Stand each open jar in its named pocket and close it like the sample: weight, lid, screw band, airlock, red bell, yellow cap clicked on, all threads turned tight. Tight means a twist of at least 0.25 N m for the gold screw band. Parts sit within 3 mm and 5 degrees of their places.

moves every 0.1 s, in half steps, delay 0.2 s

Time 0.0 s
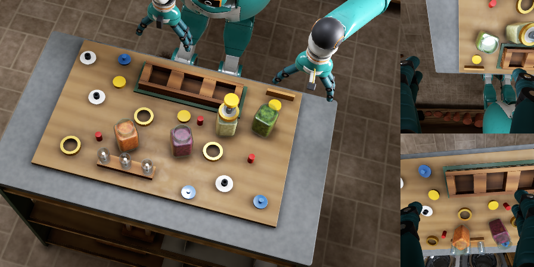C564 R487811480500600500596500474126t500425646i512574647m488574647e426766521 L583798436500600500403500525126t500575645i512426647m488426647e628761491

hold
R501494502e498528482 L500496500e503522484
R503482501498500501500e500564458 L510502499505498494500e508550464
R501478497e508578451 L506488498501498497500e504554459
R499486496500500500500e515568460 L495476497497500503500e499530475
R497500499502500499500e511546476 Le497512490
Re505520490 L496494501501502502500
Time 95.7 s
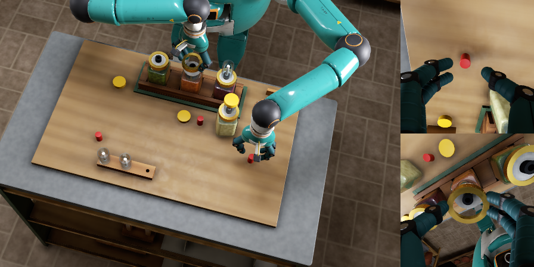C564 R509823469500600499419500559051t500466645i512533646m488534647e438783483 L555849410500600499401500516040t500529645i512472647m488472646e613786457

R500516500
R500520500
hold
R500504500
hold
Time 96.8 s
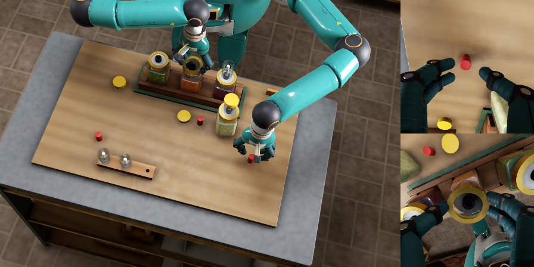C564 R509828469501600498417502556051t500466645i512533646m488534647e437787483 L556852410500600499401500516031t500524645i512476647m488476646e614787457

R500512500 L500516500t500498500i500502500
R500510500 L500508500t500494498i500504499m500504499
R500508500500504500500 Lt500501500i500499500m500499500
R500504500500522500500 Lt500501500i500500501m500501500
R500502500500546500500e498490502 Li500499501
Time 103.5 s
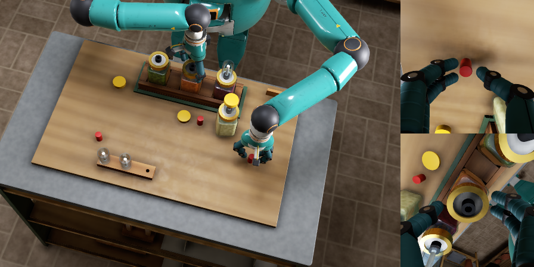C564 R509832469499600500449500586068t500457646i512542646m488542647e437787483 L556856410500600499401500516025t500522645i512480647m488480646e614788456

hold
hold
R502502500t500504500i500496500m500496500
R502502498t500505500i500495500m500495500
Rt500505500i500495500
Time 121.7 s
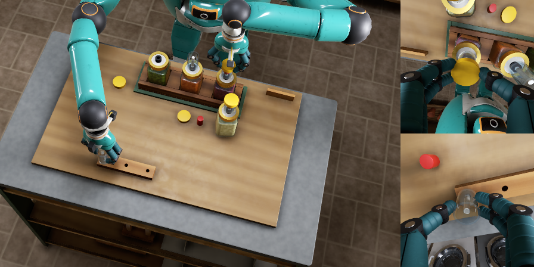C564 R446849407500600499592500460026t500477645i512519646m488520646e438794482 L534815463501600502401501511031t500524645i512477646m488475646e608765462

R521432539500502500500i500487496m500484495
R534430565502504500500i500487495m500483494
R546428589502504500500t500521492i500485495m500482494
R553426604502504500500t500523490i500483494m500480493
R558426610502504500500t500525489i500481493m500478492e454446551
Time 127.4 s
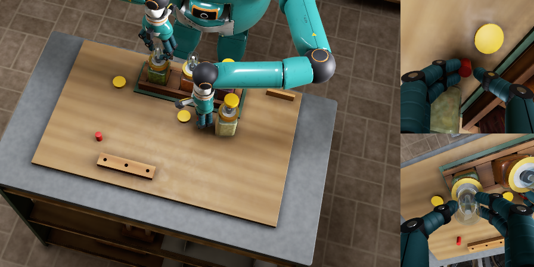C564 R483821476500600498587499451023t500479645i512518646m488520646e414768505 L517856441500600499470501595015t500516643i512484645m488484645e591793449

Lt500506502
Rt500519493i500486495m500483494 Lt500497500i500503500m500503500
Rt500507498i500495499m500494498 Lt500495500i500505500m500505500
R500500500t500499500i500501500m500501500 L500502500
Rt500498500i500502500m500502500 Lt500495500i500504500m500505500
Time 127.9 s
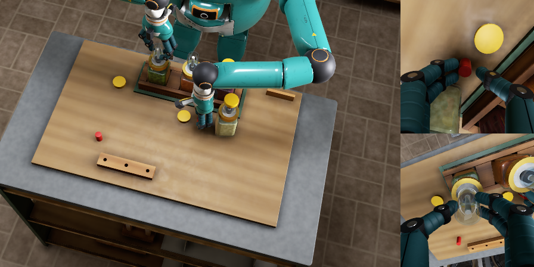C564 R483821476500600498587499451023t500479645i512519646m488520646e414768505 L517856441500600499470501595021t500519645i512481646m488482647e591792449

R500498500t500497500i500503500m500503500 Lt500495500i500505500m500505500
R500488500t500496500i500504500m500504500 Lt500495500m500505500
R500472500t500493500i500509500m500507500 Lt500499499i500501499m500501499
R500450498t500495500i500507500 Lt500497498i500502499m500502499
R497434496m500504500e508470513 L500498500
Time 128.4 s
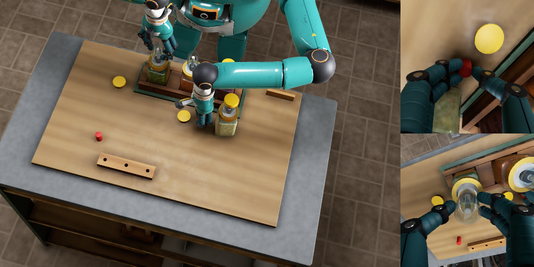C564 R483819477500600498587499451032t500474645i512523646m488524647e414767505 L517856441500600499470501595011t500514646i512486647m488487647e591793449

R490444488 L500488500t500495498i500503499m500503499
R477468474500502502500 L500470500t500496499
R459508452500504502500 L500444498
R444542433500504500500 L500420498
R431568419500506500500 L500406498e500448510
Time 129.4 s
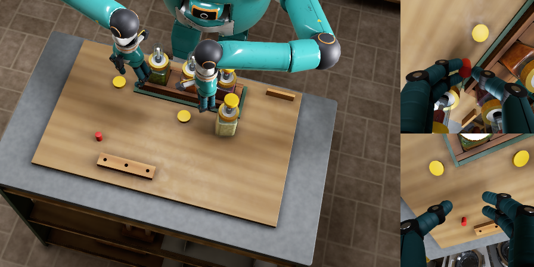C564 R460826450500600500584500446042t500470645i512529646m488529647e410777504 L518826441500600499469501595011t500514645i512486647m488487647e591776453

R431578417498506500500 L479420577500446498500
R441568427498506500500e518536473 L472442598502432498500
R457548449 L472468598502432500500
R474528468 L478490583500442500500
R489514484 L487508555500460500500e486476513
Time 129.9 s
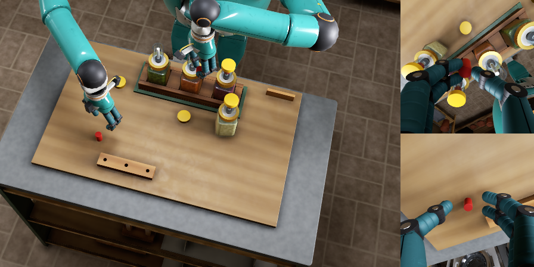C564 R442847429500600500581500441042t500470645i512529646m488529647e413788497 L512805460500600499431501573011t500514645i512486647m488487647e584762458

L493514530502478500500
L498510511
hold
L500500500
hold
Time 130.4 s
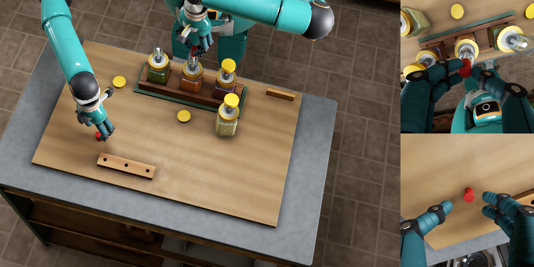C564 R439849426500600499581500441042t500470645i512529646m488529647e414789496 L509806470500600499415501553011t500514645i512486647m488487647e582759460

R500500500t500504500i500496500m500496500 L500500500500500502500
R500508500500502500500i500495500m500495500 L500506500
R500516500t500505500m500495500 L500510502499500504500
R500524498t500504500i500495500m500495500 L498514502
R500528500t500504500i500496500m500495500 L500516500
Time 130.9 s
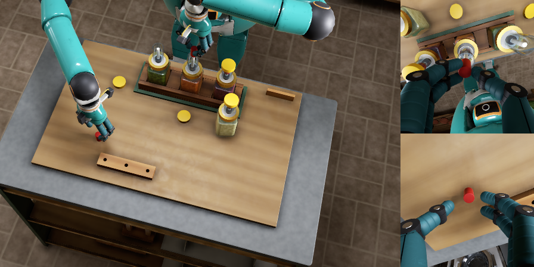C564 R439851426500600499580500440034t500474645i512525646m488525647e414790496 L509807471499600499415499553011t500514645i512486647m488487647e583759459

R500524500i500498500m500498500 L500520500
R500516500t500502500i500498500m500498500 L500520500
R500508500t500502500i500498500m500498500 L500516500
Rt500499500i500501500m500499500 L502510498
Rt500503499i500498499m500497499
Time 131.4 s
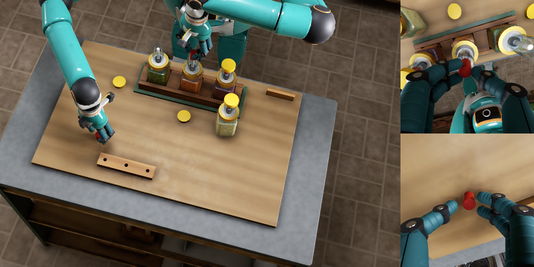C564 R439856426500600499580500440026t500478645i512521646m488521647e414792496 L509812471498600499415499553011t500514645i512486647m488487647e583762458

Rt500500501i500500501m500500501
Ri500499500m500501500 L500500500
Rt500499501m500501501
Rt500504500i500496500m500495500 Lt500497499m500502499
R500502500t500506500i500495500 Lt500499500i500501500m500501500
R500504500m500494499 Lt500501500i500499500m500499500
Rt500506500i500495500m500494500 L500498500t500502500i500498500m500498500
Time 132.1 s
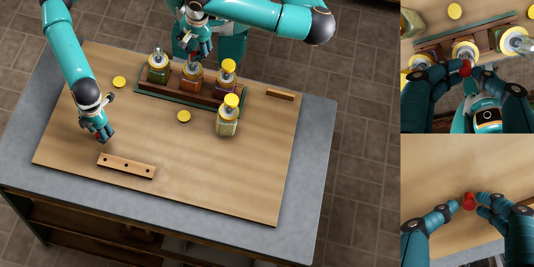C564 R439856426500600499580500440022t500480646i512519647m488519647e414792496 L509813470498600499415499553011t500514646i512486647m488487647e583762458

Rt500506500i500495500m500494500 Lt500504500i500496500m500496500
Rt500506500i500495500 Lt500505500i500495500m500495500
Rt500502499i500499500m500498499 L500498500t500512500i500488500m500488500
Rt500505498i500497499m500496498 L499488496t500516500i500485500m500484500
R500500500 L498478490
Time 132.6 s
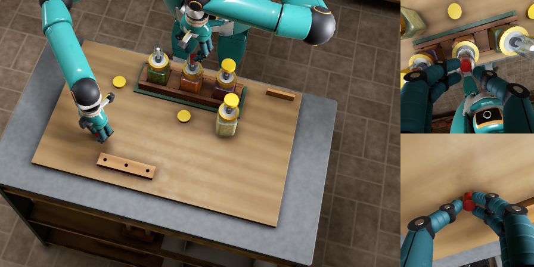C564 R439857426500600499580500440011t500486647i512514647m488514648e414793496 L509812470498600499415499553020t500519646i512481647m488482647e583762458

R500490502t500505498 L493484471500498500500
R503478504 L488500445
R513458514 L484528420500498498500e486522488
R525440528502498500500 L480552406502498498500e481534483
R541422548 L482572418500496498500
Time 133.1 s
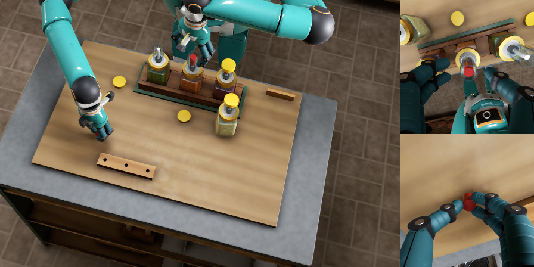C564 R440853427500600499580500440010t500486646i512514647m488513647e413790497 L508810461498600499415499552049t500533646i512468647m488468647e582764457

R553416562500496500500e486448527 L487582439
R561414573500496500500e491446528 L494586467
R566414578502496500500e496448525 L498584488500500500500
R567416580502496500500 L500586500
R567412580502496500500 L498582500
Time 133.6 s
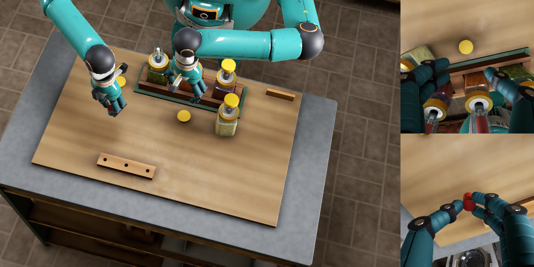C564 R453832442500600499582500443010t500486646i512514647m488514647e410777504 L504831445500600499414500550049t500534646i512467647m488467647e578776452

R567414580502496500500 L500580502
R569418579502496500500 L500568502
R566430578502496500500e523454506 L500548502
R564446574502496500500e521458506 L500528500
R554472564502496500500e519470503 L500514500
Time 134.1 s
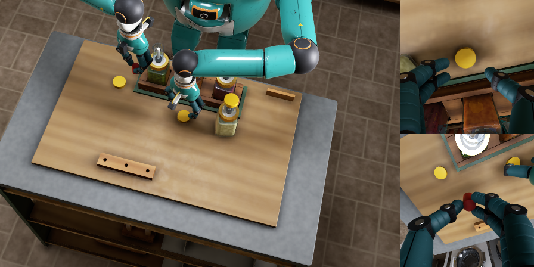C564 R471809463500600499584500446010t500486646i512514647m488514647e413765507 L504851445500600500414501551049t500534646i512467647m488467647e578785449

R541498548 L500504500
R525512528
R513514514502498498500
R505510505
hold
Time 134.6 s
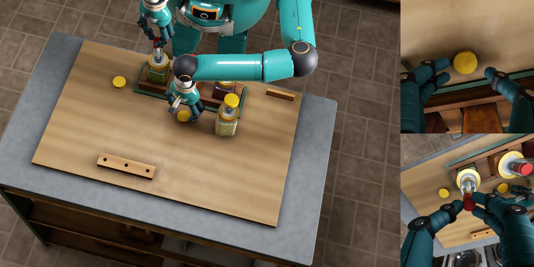C564 R483805476499600499585500448010t500486646i512514647m488514647e416761507 L504854445500600499414500550049t500534646i512467647m488467647e578786449

R500500500
hold
L500502500
R498502500502500498500 L500508500
R498504500505500495500 L502516500
R498506498505500493500 L502524498
R498506498505500493500 L502528498
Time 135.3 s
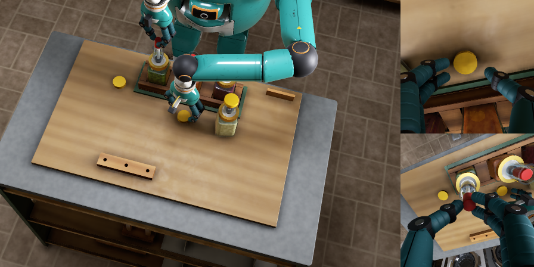C564 R483807477501600500586499449010t500486646i512514647m488514647e415762507 L504855445500600499414500550049t500534646i512467647m488467647e578787449

R500510500 L500524500
R500516500 L500516502
R500520500 L500508500
R500520500
R502516500
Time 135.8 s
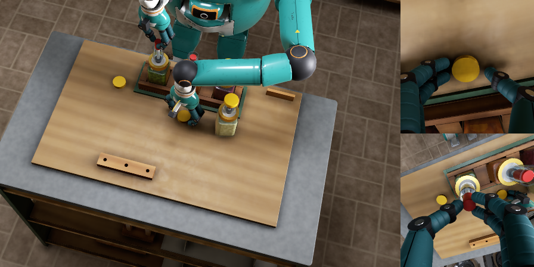C564 R483810477505600503586497449010t500486646i512514647m488514647e414765507 L505860445500600499414501550049t500534646i512467647m488467647e578790448

R502510500
R502506500
hold
hold
hold
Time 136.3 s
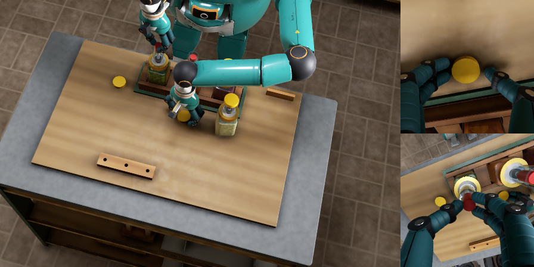C564 R483813476505600503586497449010t500486646i512514647m488514647e414766507 L504861445500600499414501551049t500534646i512467647m488467647e578790448

R500498500t500502499i500498499m500498499 Lt500494500i500505500m500505500
Rt500501500i500499500m500499500 L500502500
R500498500t500498500i500502500m500502500 Li500505500m500505500
Rt500497500i500503500m500503500 Lt500494500i500505500m500505500
Rt500496500i500505500m500504500 Lt500494500i500505500m500505500
R500498500t500492500i500508500m500508500 Lt500494500i500505500m500505500
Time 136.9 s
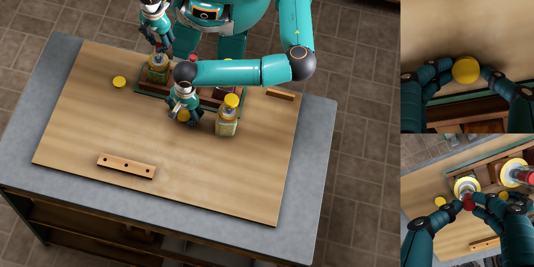C564 R483813476505600503586497449014t500484646i512515647m488515647e414766507 L505861445500600499414501550038t500527646i512472647m488472647e578790448

R496488499500502500500t500485500i500515500m500515500 Lt500495498i500504499m500504499
R487480498500508500500t500485499i500514499m500515499 Lt500485494i500511496m500512496
R461484499498522500500 L500488500t500475489i500519493m500519493e500488502
R433496498498536502500 L500472500t500472488i500521493m500521493e505480503
R404514494499550506500i500502500m500502500 L500446500m500521493e505470505
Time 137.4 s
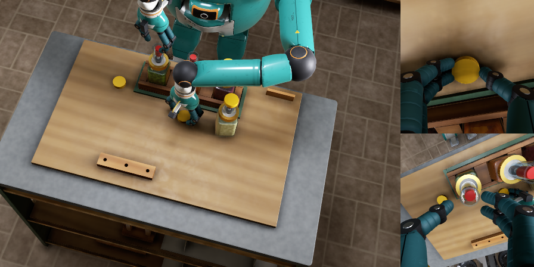C564 R479810476505600502581497442045t500468646i512530647m488530647e411765510 L505860444500600499414500550032t500524645i512475646m488475646e578789449

R389534493499560508500e445516568 L500426500t500474489e506460511
R400558495499554506500 L500412498
R424576495499540504500 L500406498500500500500
R457588497499524504500 L500406498
R484590499500510502500 L500404500
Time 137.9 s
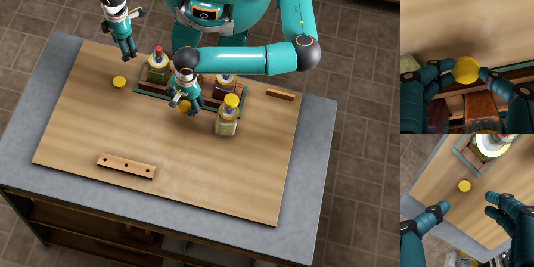C564 R454821475501600500547499412049t500466645i512532646m488533647e398771525 L505840445500600499414500550032t500524645i512476646m488475646e579779451

R496590501 L504404510502498500500
R500588500e493526493 L504404524504494497500
R502584502498500500500e496524490 L508412547508486497500
R502576502e496524490 L514426571511480494500
R500556502 L516452582513476494500e509462519
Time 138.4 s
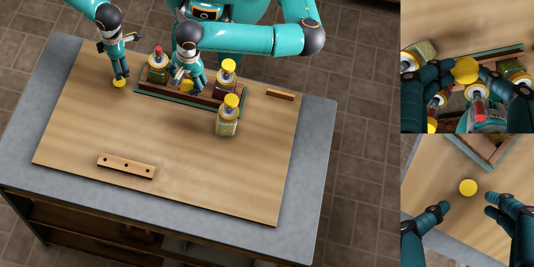C564 R452845475500600500543500410049t500466645i512532646m488533647e396779523 L506814450500600502411499546032t500524645i512476646m488475646e579767455

R500534500 L517478584513478496500
R500514500 L513500565512482498500
R500504500 L509514539508488499500
L503512518
hold
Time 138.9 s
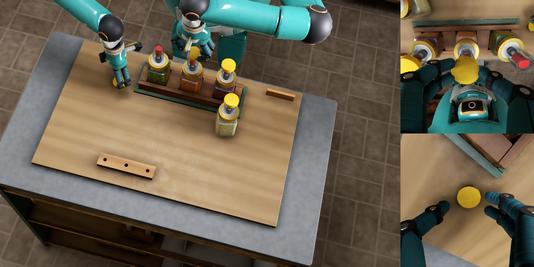C564 R452854475500600500543500410049t500466645i512532646m488533647e396782522 L509809469502599512404498529032t500524645i512476646m488475646e582761458

L500500500502500500500
hold
R500502500 L500502498
R500508500 L497510496502500498500
R500516500 L495516495503500495500
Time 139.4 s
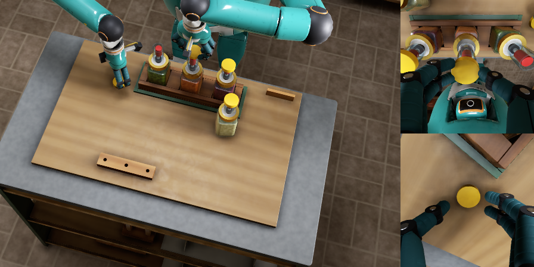C564 R452854475500600499543500410049t500466645i512532646m488533647e396782522 L509810469502599513404498529032t500524645i512476646m488475646e582762458

R500524498 L497516494504500497500
R500528498 L500512498
R500524500 L503506504498500500500
R500516502500500498500 L501502508496500501500
L501502508490500502500
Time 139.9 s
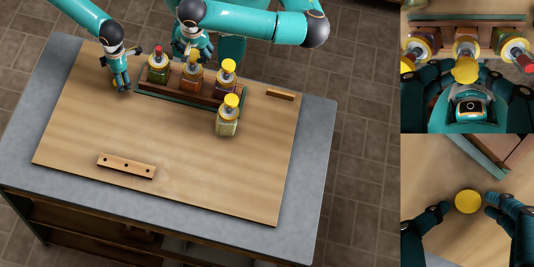C564 R451860474500600500543500410049t500466645i512532646m488533647e396785521 L509813469504599515404500529032t500524645i512476646m488475646e581764457

L501504504486500502500
R500500498 L500504502484500503500
L500504500485500505500
R500500500
hold
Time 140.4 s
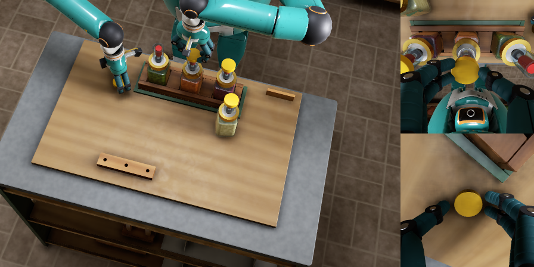C564 R451861474501600499543499410049t500466645i512532646m488533647e395785521 L509814470501600503404501529032t500524645i512476646m488475646e582761458

hold
hold
L500510502
L500518502
L500522500
L500526500e498504498
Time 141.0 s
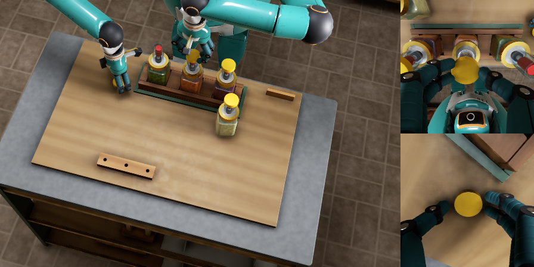C564 R452861474501600499543499410049t500466645i512532646m488533647e395785521 L509815470501600502404500529032t500524645i512476646m488475646e582762458

L502524500500500498500
L502518500
L502510500
L502502500
L502496500
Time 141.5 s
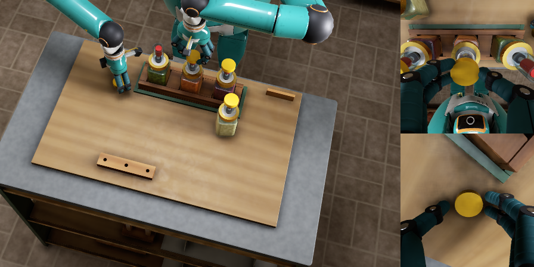C564 R452861475501600499543499410049t500466645i512532646m488533647e395785521 L509816470501600501404501529031t500523644i512476646m488475646e582761458

L502492500
L500492500
hold
hold
hold
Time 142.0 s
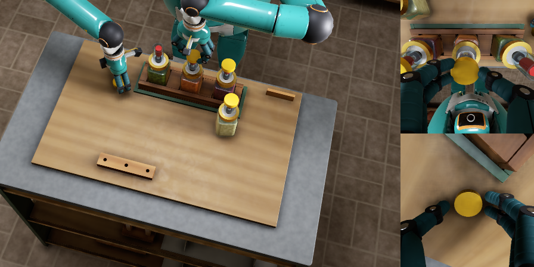C564 R451861474501600499543499410049t500466645i512532646m488533647e395785521 L509815470501600501404501529031t500523645i512475646m488474647e582761458

R500502500t500505500i500495500m500495500 L500504500t500487496i500511497m500511497
R500504500 L500506500t500501500i500501500m500501500
Rt500505500i500495500m500495500 Lt500501500i500499500m500499500
Rt500505500i500495500m500495500 L502500500t500502500i500497500m500497500
Rt500505500i500495500m500495500 L502486500t500502500i500496500m500496500
Rt500505500i500495500m500495500 L500470498t500508500i500492500m500492500
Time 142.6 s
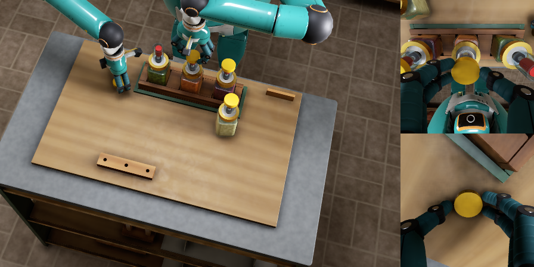C564 R451861474500600499543499410040t500471645i512528646m488528647e395785521 L509815470501600501404501529035t500526645i512474647m488473647e582761458

Rt500501500i500499500m500499500 L502464489t500518500i500484500m500485500
Rt500511497i500493498m500492498 L508468478t500519500i500483500m500484500
Rt500521492i500485495m500485495 L520480450
R500498500t500527488i500480493m500479493 L531492420
R500488500i500480493 L539500396498500500500e537520493
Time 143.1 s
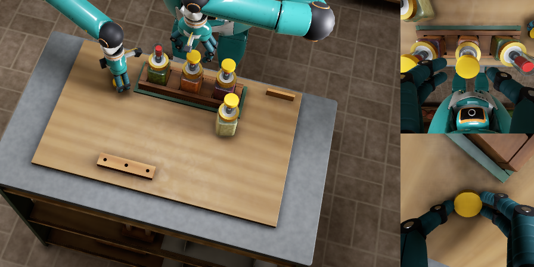C564 R451861474501600499543499410034t500474646i512525647m488525647e395785521 L510808466501600501404501529068t500543645i512458647m488458647e584760459

R500472500t500526489i500478493m500479493 L544502383e535520494
R500448500t500525490 L546504378498500502500e527520493
R500424498 L546506378498500502500
R500412498 L545508385
R500404498 L539506396496500501500
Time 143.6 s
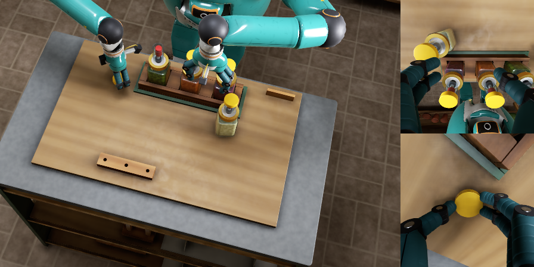C564 R451853474501600499543499410032t500476645i512525646m488525646e395781523 L522808437500600501404500529076t500547645i512454647m488454647e592766457

R500404500e512462508 L527506424
R504404501502498502500 L516504453
R520402501502488500500 L506502479
R541404501503478495500 L501500494
R569414502507462493500
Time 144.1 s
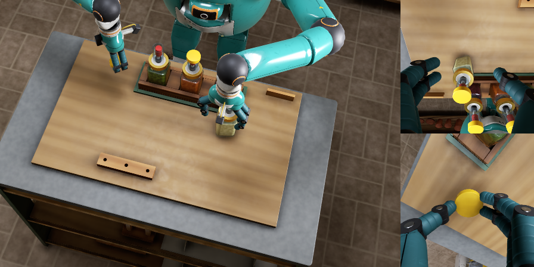C564 R452827475500600500544500410032t500476645i512525646m488525646e398772525 L530809416500600500404499529076t500547645i512454647m488454647e591769455

R596428504508448490500e552466440
R604454504508444490500e560472435
R596480504509448492500e558486435
R570504504509462494500e542500450
R543514503505478495500
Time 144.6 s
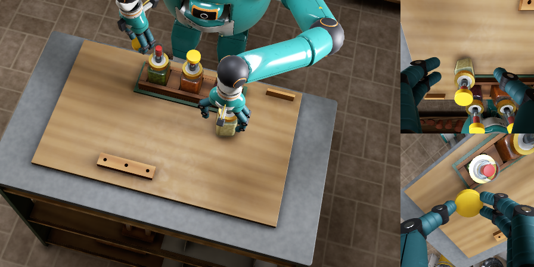C564 R475808476506600508577500436032t500476645i512525646m488525646e412765510 L530809416500600500404500529076t500547645i512454647m488454647e591769455

R518512501502490498500
hold
hold
R500502500
hold
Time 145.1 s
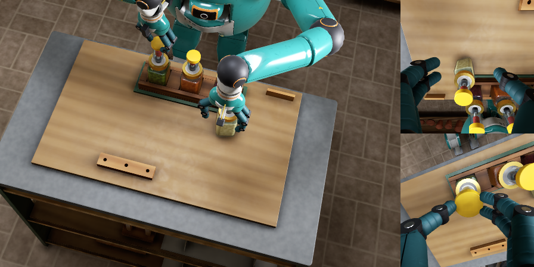C564 R483810476507599512586500448032t500476645i512525646m488525646e415765505 L530809416500600499404500529076t500547645i512454647m488454647e591769455

hold
R498510498501500496500
R495518497501500492500
R495518497
R498512500 L500500500
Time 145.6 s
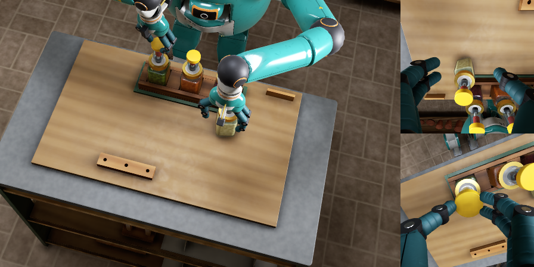C564 R483812476510599512586498449032t500476645i512525646m488525646e414767506 L530809416500600500404500529076t500547645i512454647m488454647e591769455

R503506504498500500500
R503502506496500501500
R503502506492500503500
R503504504487500506500
R502506502485500509500
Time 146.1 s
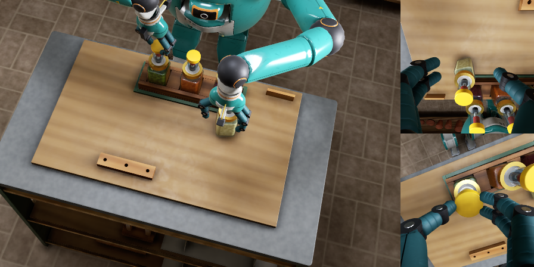C564 R483814476509599509586497449032t500476645i512525646m488525646e413768506 L530809416500600500404500529076t500547645i512454647m488454647e591769455

R500504500487500508500
R500502500492500503500
R500500500496500501500
hold
hold
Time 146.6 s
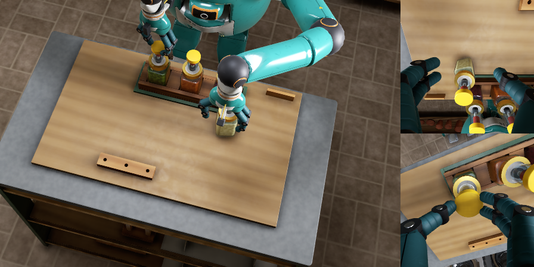C564 R483815476504600500586496449032t500476645i512525646m488525646e413766507 L530809416500600500404500529076t500547645i512454647m488454647e591769455

R500508500
R498518502
R498522502
R498526500
R498524500
